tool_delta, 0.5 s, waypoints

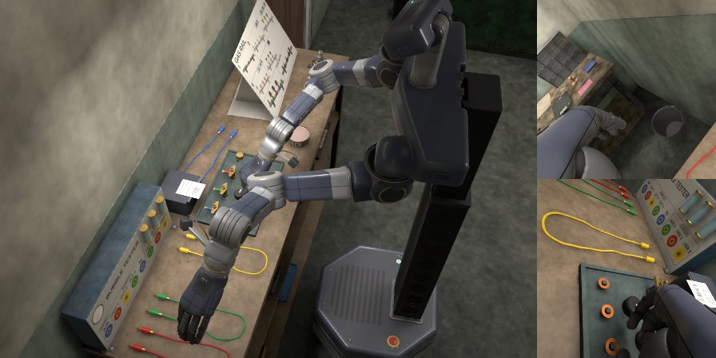R -85 1384 1060, 0 100 0, -79 0 -61, 13, tips 17 27 106, 17 67 108, 6 43 74, -10 40 66, -22 39 60. L -184 1088 510, 0 100 1, 59 -1 81, 96, tips 15 12 123, 21 -106 124, 4 -106 125, -13 -107 122, -28 -104 102. Base. Camera 1428, -3 78 63, 100 3 0

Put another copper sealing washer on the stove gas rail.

R499499532501499500496t500504500i500496500m500500500r500500500l501501499 L500500500 B500500500
